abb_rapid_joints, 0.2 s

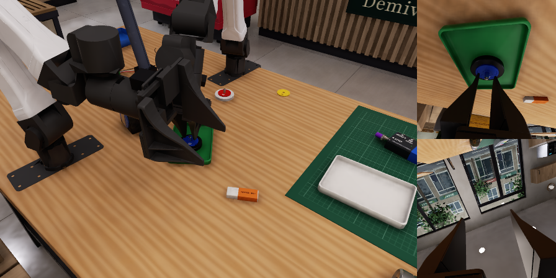R joints 21 -26 155 -37 90 5, 410 -165 183, 94 35 -3, -34 94 8, 75. L joints 64 18 104 36 91 -2, 233 -51 35, 17 -33 -93, 91 41 2, 24. Camera 663 -411 482, -55 54 -64, 70 71 0
T_ROB_R: MoveAbsJ [20.7,-26.1,155.2,-37.5,90.3,4.6], vmax, fine, tool0;
T_ROB_R: g_MoveTo 74.7;
T_ROB_L: MoveAbsJ [64.3,17.8,104.1,36.0,90.7,-1.8], vmax, fine, tool0;
T_ROB_L: g_MoveTo 23.7;

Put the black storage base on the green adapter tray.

T_ROB_L: g_MoveTo 45.7;
